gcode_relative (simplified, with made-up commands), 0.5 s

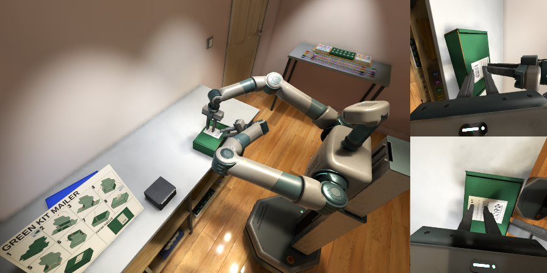R 741 -24 948, 5 0 -100, -100 -1 -5, 29. L 641 -9 975, 80 1 -60, 60 1 80, 26. Base. Camera 339 799 1845, 32 -60 -73, -86 -51 4

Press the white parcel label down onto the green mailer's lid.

T1 G91 G1 X-45.3 Y0.4 Z3.0 A0.2 B0.0 C0.1 S28.6
T2 G91 G1 X-6.3 Y102.8 Z49.2 A-0.3 B11.5 C-0.1 S48.7
